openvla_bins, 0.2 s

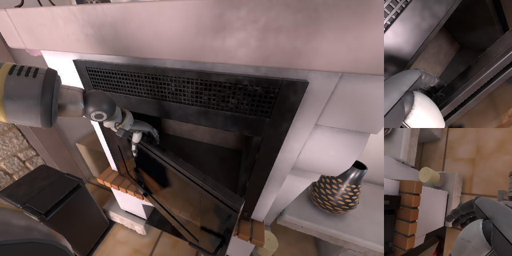R 141 479 413, -29 -25 92, 57 73 38, 68, tips 13 -1 105, 18 79 105, 3 79 106, -11 87 102, -23 85 87. L -152 64 510, -3 85 53, -64 39 -66, 70, tips 13 2 105, 18 -81 105, 3 -81 105, -10 -81 102, -23 -81 89. Camera 1375, 0 -83 -56

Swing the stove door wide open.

162 126 112 130 109 121 216 128 128 128 128 128 128 128 128 128 128 128 128 128 128 128 117 134 119 125 136 136 221 128 128 128 128 128 128 128 128 128 128 128 128 128 128 128
